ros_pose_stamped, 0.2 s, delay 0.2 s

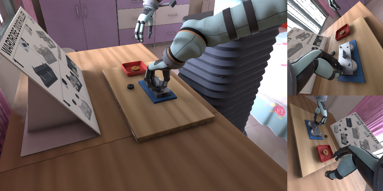R 375 -114 128, 0 -1 -100, 95 31 0, 44, tips 12 11 105, 20 68 105, 5 68 105. L 498 138 57, 1 0 -100, -38 92 0, 14, tips 15 -25 105, 20 -54 106, 5 -50 104. Base. Camera 838 569 392, -46 -69 -55, -83 56 0
right_pose: {position: {x: 0.3753, y: -0.1144, z: 0.1281}, orientation: {x: 0.585, y: 0.811, z: -0.001, w: 0.003}}
right_gripper: {position: 0.0437}
right_thumb: {thumb_x: 0.0123, thumb_y: 0.0113, thumb_z: 0.1045}
right_index: {index_x: 0.0202, index_y: 0.0675, index_z: 0.1052}
right_middle: {middle_x: 0.0049, middle_y: 0.0677, middle_z: 0.1051}
left_pose: {position: {x: 0.4982, y: 0.1381, z: 0.0568}, orientation: {x: -0.195, y: 0.981, z: -0.001, w: 0.003}}
left_gripper: {position: 0.0142}
left_thumb: {thumb_x: 0.0146, thumb_y: -0.0252, thumb_z: 0.1046}
left_index: {index_x: 0.0197, index_y: -0.0537, index_z: 0.1062}
left_middle: {middle_x: 0.0050, middle_y: -0.0504, middle_z: 0.1044}
base: {forward: 0.0000, left: 0.0000, turn_left: 0.000}

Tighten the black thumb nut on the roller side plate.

right_pose: {position: {x: 0.3750, y: -0.1145, z: 0.1282}, orientation: {x: 0.585, y: 0.811, z: -0.001, w: 0.003}}
right_gripper: {position: 0.0438}
right_thumb: {thumb_x: 0.0124, thumb_y: 0.0107, thumb_z: 0.1045}
right_index: {index_x: 0.0201, index_y: 0.0681, index_z: 0.1052}
right_middle: {middle_x: 0.0049, middle_y: 0.0682, middle_z: 0.1051}
left_pose: {position: {x: 0.4974, y: 0.1380, z: 0.0568}, orientation: {x: -0.219, y: 0.976, z: 0.001, w: 0.002}}
left_gripper: {position: 0.0151}
left_thumb: {thumb_x: 0.0146, thumb_y: -0.0240, thumb_z: 0.1046}
left_index: {index_x: 0.0196, index_y: -0.0549, index_z: 0.1062}
left_middle: {middle_x: 0.0050, middle_y: -0.0515, middle_z: 0.1045}
base: {forward: -0.0001, left: 0.0000, turn_left: 0.000}
